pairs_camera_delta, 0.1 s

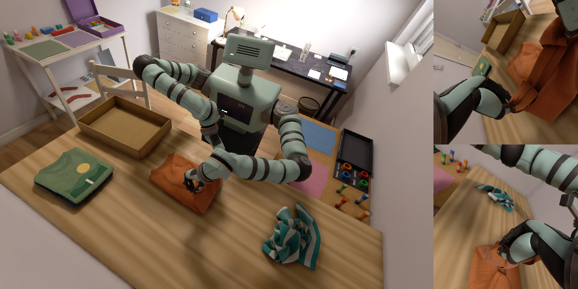R 2 48 813, -8 59 80, 50 72 -48, 2, tips 13 34 102, 17 48 104, 3 50 104. L -77 156 711, -6 81 59, 87 33 -36, 1, tips 14 -33 103, 18 -48 105, 4 -46 104. Base. Camera 794, 12 -65 -75

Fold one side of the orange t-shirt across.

R: position x=+0 y=+1 z=+0 grip=-2 thumb thumb_x=+2 thumb_y=+14 thumb_z=-6 index index_x=-1 index_y=-10 index_z=-4 middle middle_x=+0 middle_y=-5 middle_z=-2 | L: position x=+0 y=+0 z=+0 grip=-1 thumb thumb_x=+2 thumb_y=-15 thumb_z=-6 index index_x=-1 index_y=+12 index_z=-5 middle middle_x=+0 middle_y=+3 middle_z=-1 | base forward=+0 left=+0 turn_left=+0.0
